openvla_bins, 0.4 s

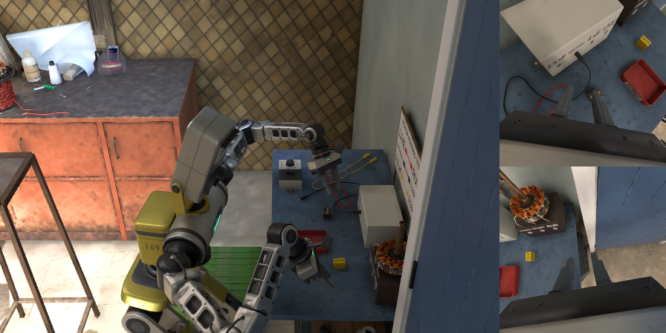R 206 304 1505, 60 64 48, 4 58 -82, 31. L 296 77 1982, 35 93 11, -81 36 -47, 34. Base. Camera 2090, -4 -82 -57

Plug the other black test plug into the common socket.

128 128 128 128 128 128 72 116 120 144 129 177 162 79 128 128 128
